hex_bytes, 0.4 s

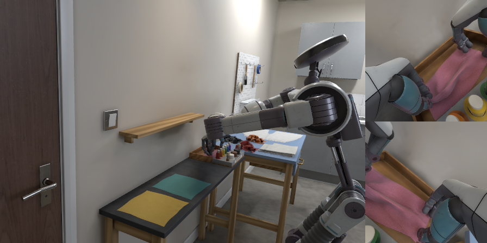R 292 600 2072, 0 100 -1, -95 1 30, 36, tips 22 29 153, 30 85 155, 6 85 155. L 224 580 1885, 9 99 -7, 79 -11 -61, 0, tips 20 -47 154, 29 -63 155, 5 -59 154. Base. Camera 1437, 1 19 98, 100 -6 0

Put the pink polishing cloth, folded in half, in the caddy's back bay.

7FD806800800800800CE08028258018007B38008007B28007EA7957D88707FA800FFF800800800800800800800800800800800800
